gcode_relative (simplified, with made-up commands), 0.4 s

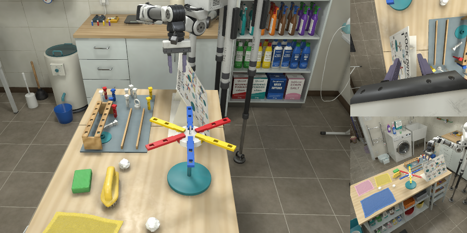R 690 389 1168, 12 19 -97, 85 -52 0, 46. Base. Camera 1437 1305 1741, -51 -64 -57, -78 63 -1

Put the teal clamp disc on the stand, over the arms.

G91 G1 X85.5 Y-38.3 Z-37.5 A9.5 B-5.9 C-22.2 S45.7
